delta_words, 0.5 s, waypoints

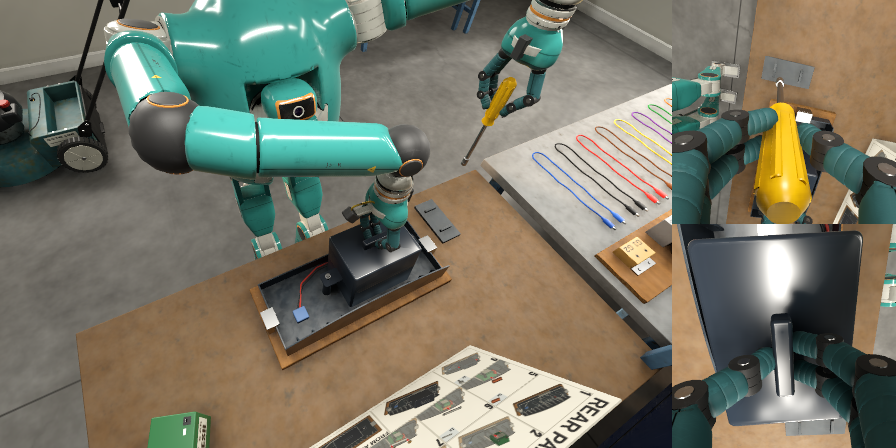R 115 563 345, 0 100 0, -46 0 89, 7, tips 0 -13 144, 12 11 146, -12 11 146. L 327 378 532, 0 100 0, 61 0 -79, 13, tips 0 16 145, 12 -12 145, -12 -16 146. Base. Camera 742, 5 83 55, 100 -6 0

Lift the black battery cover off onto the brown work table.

R up 8 close 7t500536475i500470483m500470483 L right 0 close 13t500481492i500513494m500519492 B500500500
